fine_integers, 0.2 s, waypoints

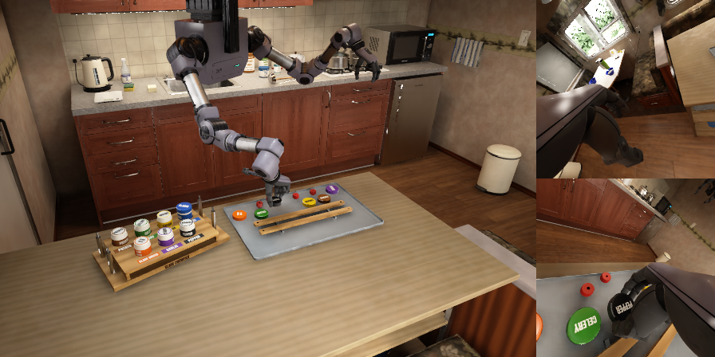R 539 -287 905, 1 0 -100, -16 99 0, 46, tips 14 17 124, 23 77 125, 5 78 125, -12 41 58, -27 39 54. L 539 459 1214, 0 0 -100, -100 -1 0, 66, tips 15 -6 125, 24 -88 125, 5 -87 126, -11 -40 66, -27 -38 59. Base. Camera 1246 -1312 1673, -51 71 -48, 81 59 1
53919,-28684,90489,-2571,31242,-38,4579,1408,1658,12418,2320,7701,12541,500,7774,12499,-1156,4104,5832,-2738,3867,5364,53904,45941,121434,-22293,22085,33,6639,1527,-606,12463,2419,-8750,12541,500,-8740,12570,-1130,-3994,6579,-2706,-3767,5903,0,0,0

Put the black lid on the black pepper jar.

51072,-36220,95877,707,31428,12,3134,1809,4559,11717,2224,6142,12249,500,6303,12113,-1148,4147,5620,-2747,4001,5062,53921,45871,121356,-22298,22085,51,6706,1532,-592,12445,2454,-8811,12538,500,-8752,12489,-1165,-3997,6501,-2715,-3780,5912,-24,63,1
